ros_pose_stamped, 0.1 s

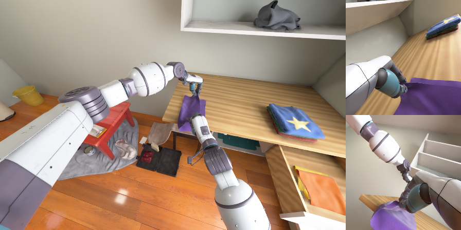R 645 -102 873, 79 17 -59, 59 8 81, 0, tips 21 49 153, 29 62 155, 5 60 154. L 898 -164 877, 8 -19 -98, -45 87 -21, 0, tips 21 -49 153, 30 -64 155, 6 -61 154. Base. Head 0 46. Camera 228 0 1353, 69 0 -72, 0 -100 0
right_pose: {position: {x: 0.6446, y: -0.1019, z: 0.8731}, orientation: {x: 0.575, y: 0.682, z: 0.358, w: 0.275}}
right_gripper: {position: 0.0000}
right_thumb: {thumb_x: 0.0208, thumb_y: 0.0490, thumb_z: 0.1533}
right_index: {index_x: 0.0286, index_y: 0.0621, index_z: 0.1547}
right_middle: {middle_x: 0.0047, middle_y: 0.0605, middle_z: 0.1543}
left_pose: {position: {x: 0.8977, y: -0.1642, z: 0.8774}, orientation: {x: -0.234, y: 0.967, z: -0.103, w: 0.018}}
left_gripper: {position: 0.0000}
left_thumb: {thumb_x: 0.0205, thumb_y: -0.0494, thumb_z: 0.1532}
left_index: {index_x: 0.0304, index_y: -0.0643, index_z: 0.1554}
left_middle: {middle_x: 0.0056, middle_y: -0.0607, middle_z: 0.1544}
base: {forward: 0.0000, left: 0.0000, turn_left: 0.000}
head: {pan: 0.000, tilt: 0.804}

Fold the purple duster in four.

right_pose: {position: {x: 0.6415, y: -0.1163, z: 0.8642}, orientation: {x: 0.575, y: 0.685, z: 0.353, w: 0.275}}
right_thumb: {thumb_x: 0.0252, thumb_y: 0.0798, thumb_z: 0.1401}
right_index: {index_x: 0.0287, index_y: 0.0407, index_z: 0.1452}
right_middle: {middle_x: 0.0065, middle_y: 0.0510, middle_z: 0.1489}
left_pose: {position: {x: 0.8953, y: -0.1769, z: 0.8676}, orientation: {x: -0.234, y: 0.968, z: -0.089, w: 0.017}}
left_thumb: {thumb_x: 0.0252, thumb_y: -0.0788, thumb_z: 0.1400}
left_index: {index_x: 0.0284, index_y: -0.0417, index_z: 0.1453}
left_middle: {middle_x: 0.0066, middle_y: -0.0519, middle_z: 0.1495}
base: {forward: -0.0001, left: 0.0002, turn_left: 0.000}
head: {pan: 0.001, tilt: 0.804}
